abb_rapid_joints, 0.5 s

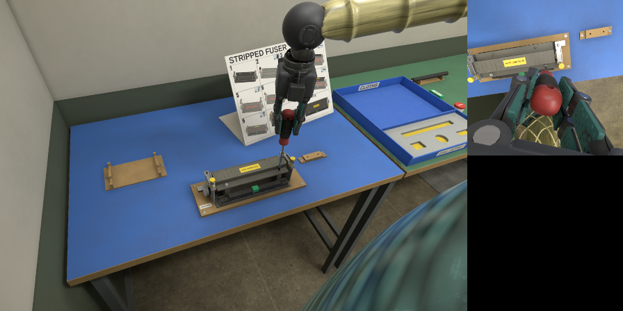R joints 142 72 34 131 -83 -77 -86, 528 -370 238, 0 -1 -100, -69 -73 1, 31. Torso joints 703. Base. Camera 174 101 671, 55 -47 -69, -63 -78 3
MoveAbsJ [141.8,71.8,34.3,131.1,-82.9,-77.2,-85.5], vmax, fine, tool0;
g_MoveTo 31.0;
Set_torso [702.6];
Set_base [0.0,0.0,0.0];

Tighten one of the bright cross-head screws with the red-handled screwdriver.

MoveAbsJ [143.1,71.8,32.6,131.2,-83.0,-76.5,-27.3], vmax, fine, tool0;
g_MoveTo 21.7;
Set_torso [701.2];
Set_base [0.0,0.1,0.0];
